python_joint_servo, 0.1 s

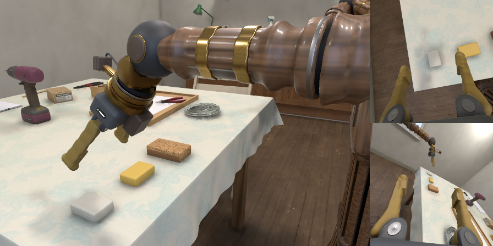R joints 134 60 27 143 76 -27 -13, 329 -70 245, 22 97 -7, 93 -19 33, 100. L joints 89 85 92 93 84 52 10, 527 540 151, 62 -1 -78, -1 -100 0, 100. Torso joints 297. Camera 189 835 344, 47 -82 -34, -87 -49 -2
right.servo_j([2.333, 1.043, 0.473, 2.499, 1.325, -0.465, -0.229])
right.gripper.move(0.100)
left.servo_j([1.559, 1.476, 1.603, 1.626, 1.458, 0.912, 0.181])
left.gripper.move(0.100)
torso.move(0.297)

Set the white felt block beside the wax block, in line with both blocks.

finish()
